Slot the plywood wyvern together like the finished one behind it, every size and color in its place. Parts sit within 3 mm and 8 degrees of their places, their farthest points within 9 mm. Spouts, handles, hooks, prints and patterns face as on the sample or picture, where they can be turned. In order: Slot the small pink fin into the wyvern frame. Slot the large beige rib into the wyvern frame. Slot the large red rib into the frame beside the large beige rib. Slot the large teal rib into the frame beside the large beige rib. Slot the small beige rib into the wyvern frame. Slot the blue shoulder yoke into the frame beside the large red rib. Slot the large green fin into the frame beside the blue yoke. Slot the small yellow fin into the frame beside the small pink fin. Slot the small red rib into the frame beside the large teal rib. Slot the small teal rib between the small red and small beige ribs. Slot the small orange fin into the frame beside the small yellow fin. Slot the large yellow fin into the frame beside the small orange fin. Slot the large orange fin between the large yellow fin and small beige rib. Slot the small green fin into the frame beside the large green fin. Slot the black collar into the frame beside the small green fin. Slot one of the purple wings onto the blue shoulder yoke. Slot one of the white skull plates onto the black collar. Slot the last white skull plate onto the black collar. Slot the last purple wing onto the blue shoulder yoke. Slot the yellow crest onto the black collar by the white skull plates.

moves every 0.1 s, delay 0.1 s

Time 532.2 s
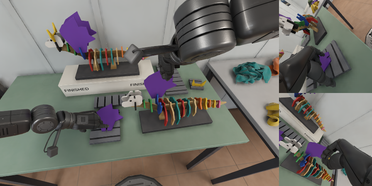C549 R522567325515598508483494598000t515544623i523554625m506552625r490541560l479540555e595497289 L451638316500596527402505481063t515506625i515401626m506456574r490460566l478461560e372554262 E492547

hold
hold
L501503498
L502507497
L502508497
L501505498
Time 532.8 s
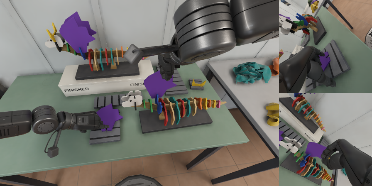C549 R522567325515598508483494598000t515544623i523554625m506552625r490541560l479540555e595497289 L451640315500596527402505481063t515506625i515401626m506456574r490460566l478461560e373555262 E492547

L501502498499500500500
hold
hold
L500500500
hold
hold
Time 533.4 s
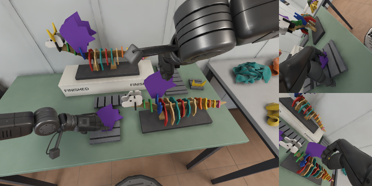C549 R522567325515598508483494598000t515544623i523554625m506552625r490541560l479540555e595497289 L451641315500597526402505481063t515506625i515401626m506456574r490460566l478461560e373555263 E492547

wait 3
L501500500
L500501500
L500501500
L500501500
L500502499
